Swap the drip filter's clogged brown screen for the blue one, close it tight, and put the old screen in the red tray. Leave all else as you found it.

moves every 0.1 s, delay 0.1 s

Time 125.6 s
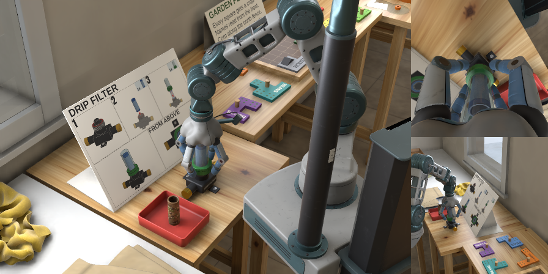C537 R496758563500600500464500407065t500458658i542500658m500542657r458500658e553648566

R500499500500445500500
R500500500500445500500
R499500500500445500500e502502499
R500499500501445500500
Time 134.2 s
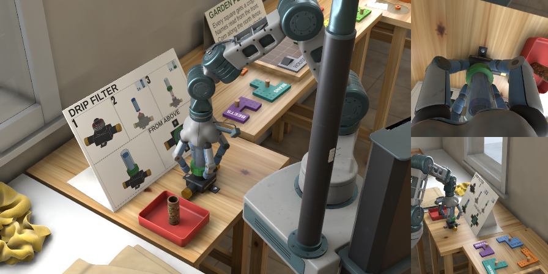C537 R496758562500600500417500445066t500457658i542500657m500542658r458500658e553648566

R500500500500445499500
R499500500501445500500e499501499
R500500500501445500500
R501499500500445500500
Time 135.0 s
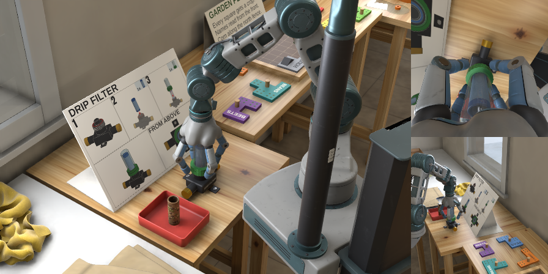C537 R496758563500600500554500416066t500457658i542500657m500542658r458500658e552647566

R500500500500445500500
R500500500500458500500
R500500500500480500500
hold
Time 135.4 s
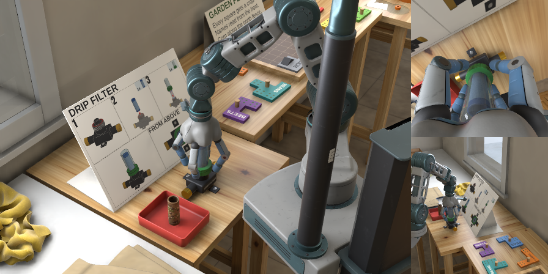C537 R496758563500600500598500479066t500457658i542500657m500542658r458500658e551647567

hold
R500500500500500500500
hold
Rt500505500i495500500m500494500r505500500
hold
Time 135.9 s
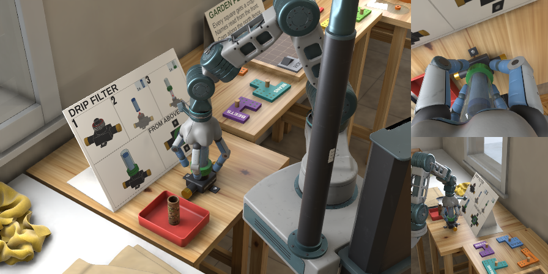C537 R496758562500600500598500480064t500458658i541500657m500541658r458500658e551647567

R500500500500501500500t500505500i495500500m500494500r505500500
Rt500505500i495500500m500498500r505500500e504503499
R500500500500513500500t500505499i493500498m500492498r508500498
R501500500500534501500t500516494i476500490m500474489r525500490
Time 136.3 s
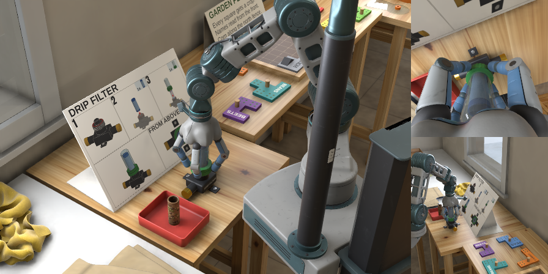C537 R496758562500600500596500472055t500463658i537500658m500537658r463500658e552648567

R500500500500549500500t500525488i462500480m500460479r539500480
R500500500500554500500t500526487i461500479m500460478r539500479
R500499500500555500500t500525488i462500480m500461479
R500499500500555500500t500526488i460500478m500458477r540500478
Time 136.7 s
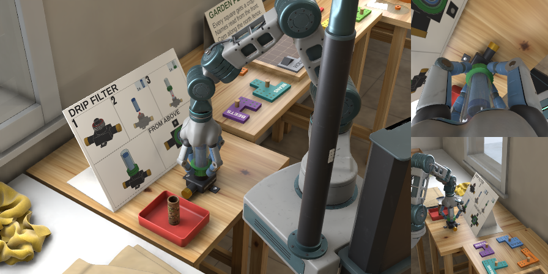C537 R496759563500600500558500419051t500465656i535500657m500535657r465500657e552648566

R500499500500555500500t500527488i459500477m500457476r542500477
R500499500501555500500t500527487m500457475r542500476e502504497
R500499500501555500500
R500499500500555500500
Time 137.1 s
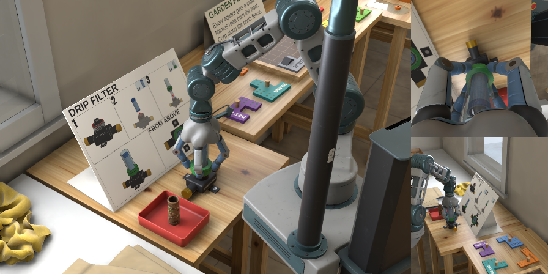C537 R496759562500600500479500402051t500465656i535500657m500535657r465500657e552648566

R500499500500555500500
R500499500500555500500
R500499500500555500500
R500499500500555500500
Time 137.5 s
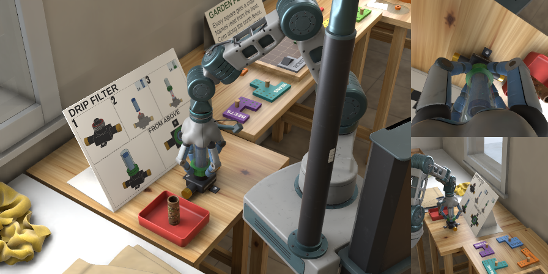C537 R496759562500600500414500449051t500465656i535500657m500535657r465500657e553649566

R500499500500555500500e503504498
R500499500500555500500
R500499500500555500500
R500499500499555500500
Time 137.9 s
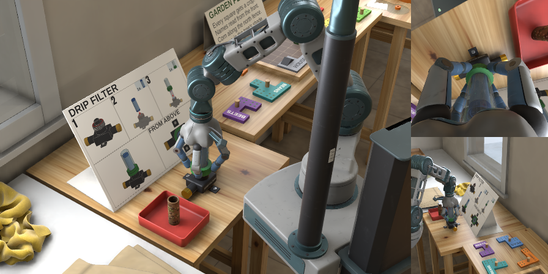C537 R496759562500600500408500539051t500465656i535500657m500535657r465500657e553650565

R500499500499555500500
R500499500500554500500
R500499500500554500500e503504498
R500499500500555500500
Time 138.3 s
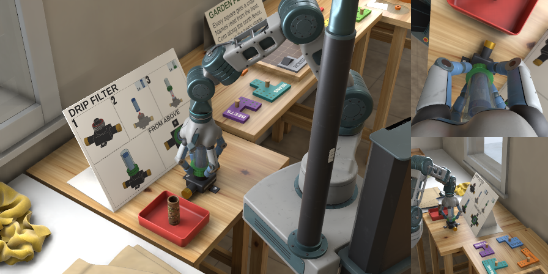C537 R496759562500600500465500594051t500465656i535500657m500535657r465500657e554651565

R500499500499555500500
R500499500499555500500
R500499500500555500500
R500499500500555500500
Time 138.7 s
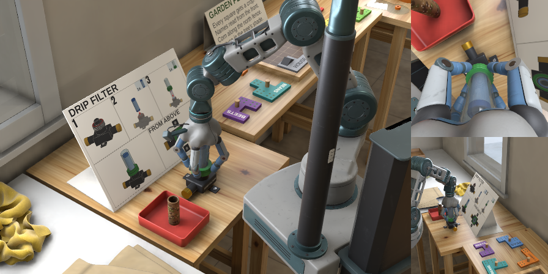C537 R496759562500600500537500593051t500465656i535500657m500535657r465500657e554652564

R500499500500555501500e504503497
R500499500500555501500
R500499500500543500500t500527488i458501476r542501476
R500499500500521500500
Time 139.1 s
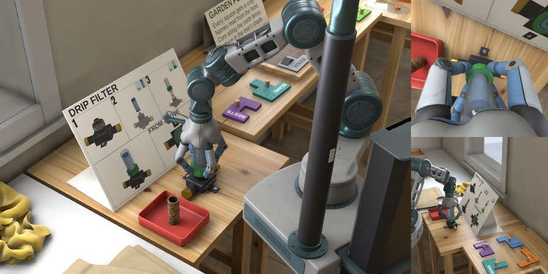C537 R496759562500600500595500533051t500465656i535500657m500535657r465500657e555653564

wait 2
Rt500521492i467501484m500466484r533501484
Rt500507498i488500496m500488496r512500496
R500499500500499500500t500499500i501500500m500501500r499500500
R500499500500498500500t500497500i503500500m500503500r497500500
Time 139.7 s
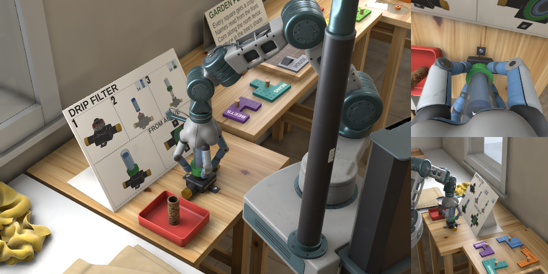C537 R496759562500600500596500528053t500464657i536500657m500536657r464500657e555653563

R500499500500496500500t500496500i504500500m500504500r496500500
R500500500500492500500
R501500500500479500500m500503500r497500500
R501500500500466500500t500499500i502500500
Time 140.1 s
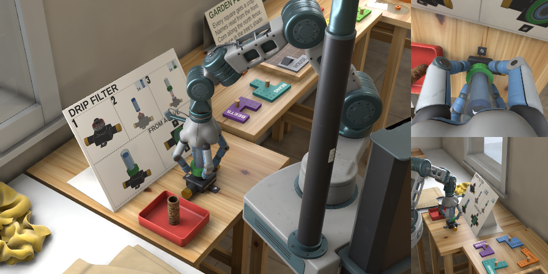C537 R496759562500600500592500538061t500460657i540500657m500540657r460500657e555652564

R500500500500457500500t500498500r498500500e500500500
R500500501500453500500i502500500m500501500
R500500500500452500500
R500500500500451500500
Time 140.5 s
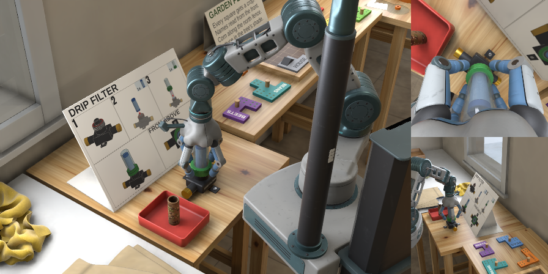C537 R496759563500600500550500587065t500458657i542500657m500542658r458500657e555652564

R500500500500451500500
R500500500500451500500t500500501
R500500500500451500500
R500500500500452500500e499500500
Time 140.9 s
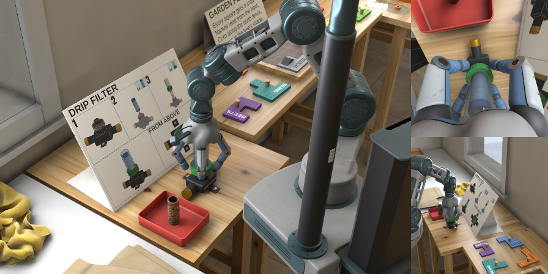C537 R496759562500600500479500598065t500458657i542500657m500542658r458500657e554650565

R500500500500452500500
R500500500500455500500
R499500500500471499500
hold
